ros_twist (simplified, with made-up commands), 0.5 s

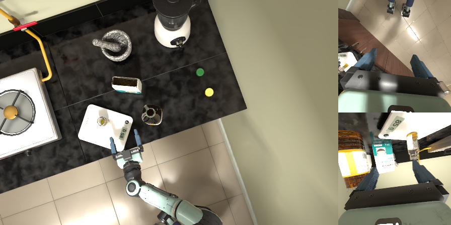R 496 -394 131, 73 -57 -38, 61 79 -1, 94. L 297 -12 291, 0 0 -100, 0 100 0, 94. Camera 342 -505 1456, 4 -6 -100, -82 -57 0

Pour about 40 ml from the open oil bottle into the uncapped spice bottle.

right_twist: {linear: {x: -0.140, y: -0.058, z: 0.030}, angular: {x: -0.14, y: -0.14, z: -0.59}}
right_gripper: {position: 0.094}
left_twist: {linear: {x: 0.000, y: 0.000, z: 0.000}, angular: {x: 0.00, y: 0.00, z: 0.00}}
left_gripper: {position: 0.094}
